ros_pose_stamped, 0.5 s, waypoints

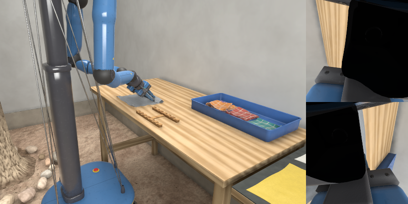R 430 -56 28, 70 -1 -72, 72 -1 70, 13. L 432 59 26, 71 0 -71, -71 1 -71, 12. Base. Camera -340 -1231 478, 52 79 -32, 84 -55 1
right_pose: {position: {x: 0.4296, y: -0.0558, z: 0.0275}, orientation: {x: 0.658, y: 0.652, z: 0.265, w: 0.268}}
right_gripper: {position: 0.0131}
left_pose: {position: {x: 0.4321, y: 0.0586, z: 0.0264}, orientation: {x: -0.649, y: 0.658, z: -0.269, w: 0.271}}
left_gripper: {position: 0.0125}
base: {forward: 0.0000, left: 0.0000, turn_left: 0.000}

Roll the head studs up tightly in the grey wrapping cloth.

right_pose: {position: {x: 0.4285, y: -0.0553, z: 0.0269}, orientation: {x: 0.682, y: 0.677, z: 0.194, w: 0.196}}
left_pose: {position: {x: 0.4296, y: 0.0589, z: 0.0263}, orientation: {x: -0.676, y: 0.681, z: -0.195, w: 0.200}}
base: {forward: 0.0000, left: 0.0001, turn_left: 0.000}
